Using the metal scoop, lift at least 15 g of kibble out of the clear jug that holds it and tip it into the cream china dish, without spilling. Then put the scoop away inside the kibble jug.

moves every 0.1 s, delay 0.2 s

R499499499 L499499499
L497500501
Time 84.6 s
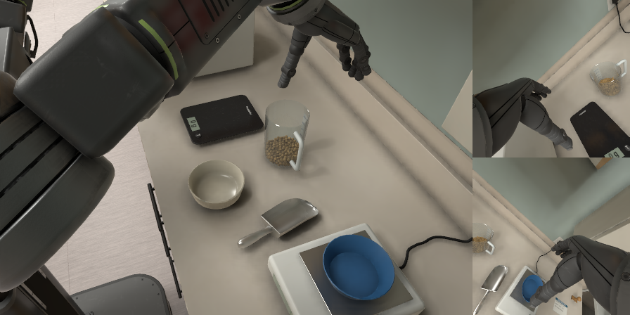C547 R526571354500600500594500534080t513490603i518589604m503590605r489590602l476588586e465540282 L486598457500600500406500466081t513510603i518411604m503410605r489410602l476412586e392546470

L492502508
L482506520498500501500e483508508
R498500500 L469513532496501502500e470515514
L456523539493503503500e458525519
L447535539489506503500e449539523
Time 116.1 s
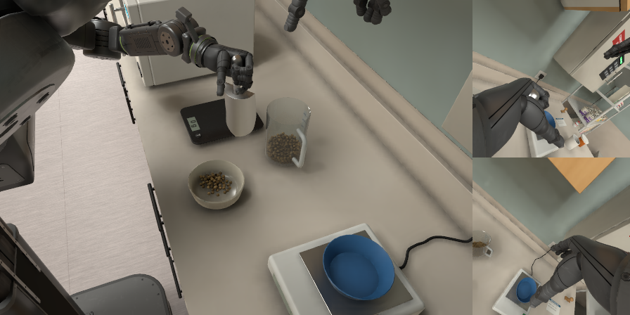C547 R527552354500600500594500534080t513490603i518589604m503590605r489590602l476588586e465520282 L503598388518515403402498482023t502503604i517466554m504469553r493467553l482465583e412620465

L534495523515513493500i502496500m500494502r497500493
L533500524514513493500m500496500r497499493
L531503523513512493500i500498497m500498497r498499493
L524504519510510494500i499500496m501501495r500499493
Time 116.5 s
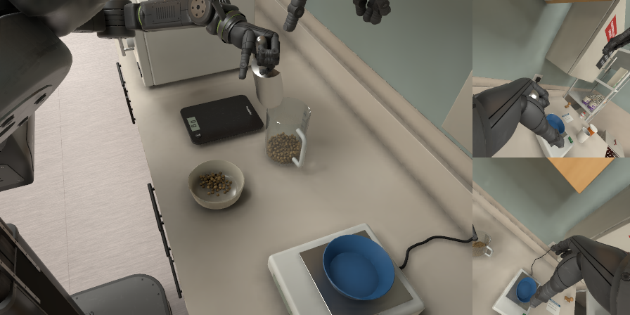C547 R527551354500600500594500534080t513490603i518589604m503590605r489590602l476588586e465520282 L514595394505532405400507497028t502503604i519463555m505464556r491469551l482465583e423607467

L517504514508507495500
Lt499500500i498503499m500505498r503497499
L503500503i498503498m499506497r502495500
Lt499499499i498504498m498506497r502495502
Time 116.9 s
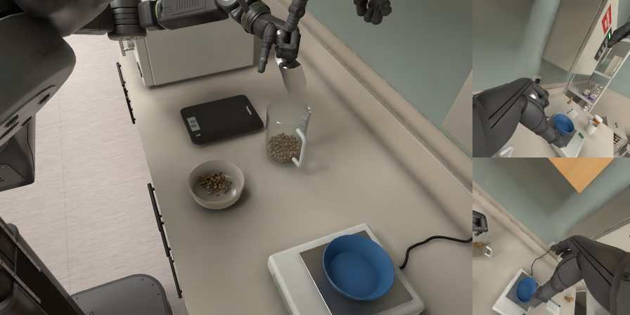C547 R527552354500600500594500534080t513490603i518589604m503590605r489590602l476588586e465520282 L522597400497541409401513509027t502503604i518464554m505464554r491471550l482465583e430605462

Lt500496499m498504496r502495501
Lt500496499i500501497m499499497r501497498
Lt498501499i501498497m500496499r500498495
L498500501499500500500
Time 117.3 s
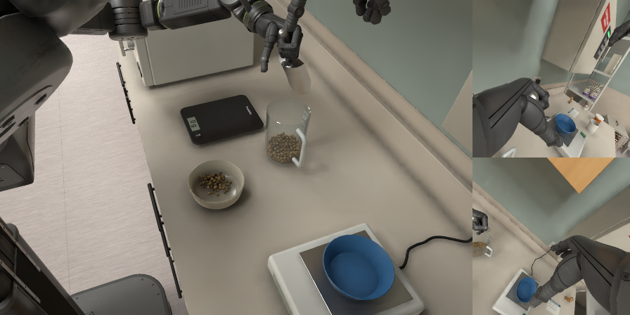C547 R526551354500600500594500534080t513490603i518589604m503590605r489590602l476588586e465520282 L522597401497543410401513510020t501501603i516467554m503471553r493468554l482465583e432605462

L497500502497499500500
L495504504493498500500
L493508507489497501500
L494518509487496502500
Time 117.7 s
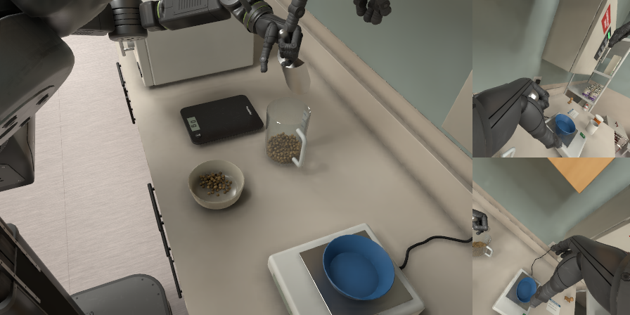C547 R527551354500600500594500534080t513490603i518589604m503590605r489590602l476588586e465520282 L522597401497541409401514509023t499503602i517466554m504468554r493467553l482465583e431605462

L497530510488497503500
L500542508491498503500
L502550506
L503553504499499500500
